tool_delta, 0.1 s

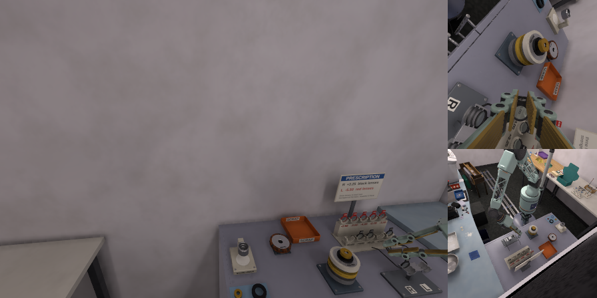R 652 595 519, -55 71 44, -35 -67 65, 18. Camera 757, 0 34 94, 100 0 0

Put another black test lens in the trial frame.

R499497496488500517495
